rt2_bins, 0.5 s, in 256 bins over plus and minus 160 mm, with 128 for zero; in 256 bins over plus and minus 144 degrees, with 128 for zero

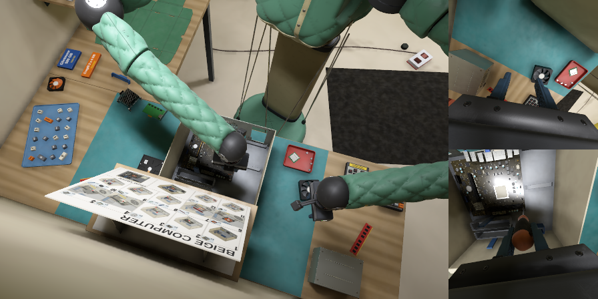R 655 126 186, -1 -2 -100, -44 90 -1, 32. L 607 423 204, 0 0 -100, -80 -60 0, 50. Base. Camera 901 297 1138, -28 -23 -93, -60 80 -1

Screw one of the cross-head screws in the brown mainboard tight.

0 128 127 124 128 127 127 254 128 128 128 128 128 128 139 128 128 128
